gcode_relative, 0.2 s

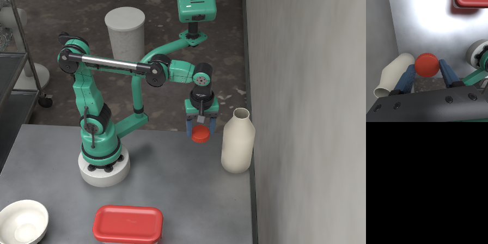R 220 169 216, 0 -1 -100, -55 -83 1, 46. Camera 783 -375 1050, -53 45 -72, 66 75 -1

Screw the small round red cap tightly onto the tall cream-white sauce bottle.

G91 G1 X-1.7 Y35.6 Z18.1 A0.2 B0.2 C11.7 S35.5
